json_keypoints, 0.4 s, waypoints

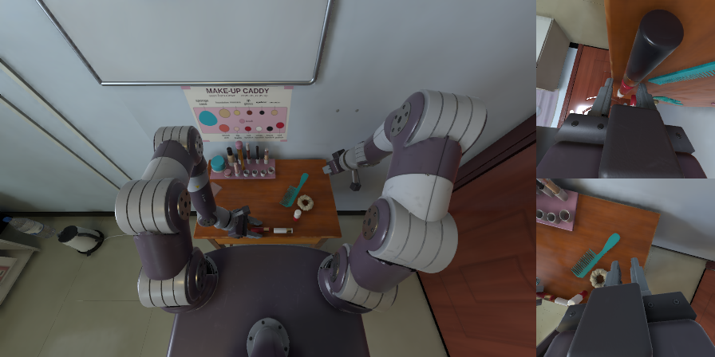R 464 -241 919, 40 20 -89, 42 -91 -1, 21. L 261 41 788, 0 -71 -71, 100 0 0, 43. Base. Head 0 57. Camera 12 0 1551, 54 0 -84, 0 -100 0
{"right": {"points": [415.7, -265.1, 1026.3, 455.3, -223.0, 919.2, 472.6, -259.9, 918.8]}, "left": {"points": [260.6, 126.0, 873.3, 292.7, 41.2, 788.6, 229.5, 41.1, 788.4]}, "base": [0.0, 0.0, 0.000], "head": [0.001, 0.998]}

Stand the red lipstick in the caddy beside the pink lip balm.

{"right": {"points": [415.7, -265.2, 1026.0, 455.4, -222.9, 918.9, 472.6, -259.8, 918.5]}, "left": {"points": [261.2, 123.8, 870.6, 274.1, 39.0, 785.8, 248.9, 39.0, 785.7]}, "head": [0.003, 0.997]}
